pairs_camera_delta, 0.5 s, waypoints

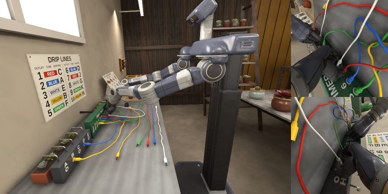R -281 86 1183, -54 80 24, 1 29 -96, 7, tips 19 30 107, 18 59 109, 7 45 63, -10 43 56, -22 42 51. L -286 140 1009, -59 81 4, -8 -1 -100, 7, tips 19 -32 107, 19 -61 108, 7 -45 63, -10 -43 56, -22 -41 51. Base. Camera 458, -4 -95 -30

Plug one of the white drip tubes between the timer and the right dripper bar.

R: position x=+13 y=-1 z=+2 rotation rx=+0.1 ry=-0.7 rz=+6.7 grip=+4 thumb thumb_x=-1 thumb_y=-1 thumb_z=-1 index index_x=-1 index_y=+6 index_z=-1 middle middle_x=-1 middle_y=-2 middle_z=+10 ring ring_x=+0 ring_y=-3 ring_z=+7 little little_x=+0 little_y=-3 little_z=+7 | L: position x=+15 y=+0 z=+1 rotation rx=+0.4 ry=-3.1 rz=+3.9 grip=+3 thumb thumb_x=-1 thumb_y=+2 thumb_z=-1 index index_x=+0 index_y=-3 index_z=+0 middle middle_x=+0 middle_y=+1 middle_z=+5 ring ring_x=+0 ring_y=+1 ring_z=+3 little little_x=+0 little_y=+0 little_z=+3 | base forward=+0 left=+0 turn_left=+0.0
